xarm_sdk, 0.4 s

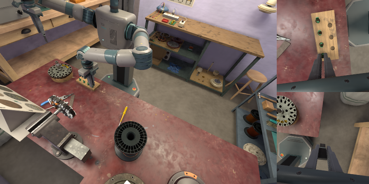R 416 -409 229, 0 -1 -100, 0 -100 1, 25. L 507 115 44, 0 0 -100, -100 1 0, 9. Base. Camera 961 637 747, -62 -22 -75, -46 88 13
right.set_servo_cartesian([415.6, -409.3, 229.0, 179.7, 0.1, 0.3])
right.set_gripper_position(167)
left.set_servo_cartesian([507.3, 114.8, 44.0, 179.8, 0.0, -90.8])
left.set_gripper_position(57)
base.move(0.0, 0.0, 0.0)

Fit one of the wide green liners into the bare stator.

right.set_servo_cartesian([415.6, -409.0, 229.3, 179.7, 0.1, 0.3])
right.set_gripper_position(105)
left.set_servo_cartesian([507.5, 114.8, 70.3, 179.9, -0.1, -90.8])
left.set_gripper_position(51)
base.move(0.0, 0.1, 0.0)
